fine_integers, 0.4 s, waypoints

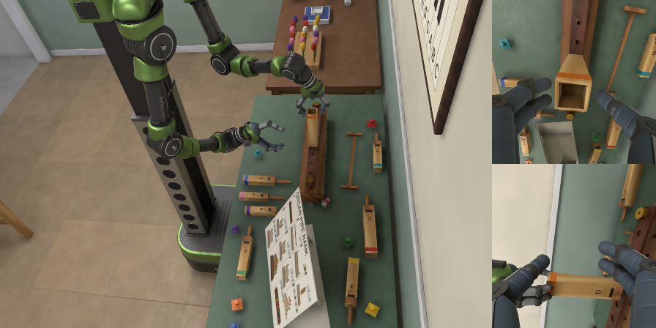R 410 -96 273, 98 -16 -8, -12 -25 -96, 59, tips 0 -39 145, 12 37 146, -12 37 146. L 532 18 310, -2 0 -100, 100 0 -2, 53, tips 0 36 145, 12 -35 146, -12 -35 146. Base. Camera 634 -1222 1481, -21 62 -76, 98 16 -14
40969,-9568,27326,-14022,12602,-14668,5872,0,-3862,14507,1151,3722,14624,-1151,3717,14614,53224,1756,31017,-22128,-22072,235,5335,0,3573,14473,1152,-3483,14622,-1151,-3461,14639,0,0,0

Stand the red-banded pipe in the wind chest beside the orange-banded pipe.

42340,-13474,28548,-9230,14421,-11098,5898,0,-3860,14509,1152,3759,14628,-1151,3752,14618,53331,1775,36946,-22116,-22074,248,5392,0,3571,14573,1152,-3520,14627,-1151,-3524,14642,-14,-1,1
